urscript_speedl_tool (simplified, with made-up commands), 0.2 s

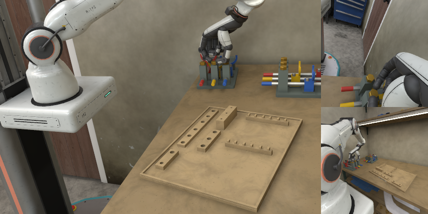R 153 445 1283, -15 98 -15, -68 1 73, 7, tips 25 45 154, 25 86 157, 9 61 105, -14 57 93, -30 55 84. Base. Camera 541, -6 42 90, 99 13 0

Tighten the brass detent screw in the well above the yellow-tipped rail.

speedl(in_tool([-0.002, 0.000, 0.001, 0.00, -0.01, 0.16]), a=5)
rq_move(240)
set_thumb([0.000, -0.023, 0.000])
set_index([0.001, -0.013, 0.000])
set_middle([0.000, 0.000, 0.000])
set_ring([0.000, 0.000, 0.000])
set_little([0.000, 0.000, 0.000])
set_base([0.000, 0.000, 0.00])
